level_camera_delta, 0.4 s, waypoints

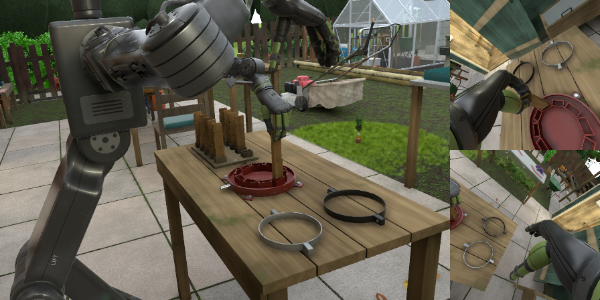R 140 100 786, 0 100 0, 92 0 39, 96, tips 15 -12 123, 21 106 124, 4 106 125, -13 107 122, -28 104 102. L 125 353 1128, 1 100 -3, -60 3 80, 3, tips 15 -38 124, 23 -57 125, 7 -56 125, -10 -43 56, -22 -41 51. Base. Camera 1286, -2 32 95, 100 8 0

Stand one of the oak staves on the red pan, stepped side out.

R500500500500500500500 L500511501500500500497t501488495i499506498m499506497r500501500l501501501 B500500500
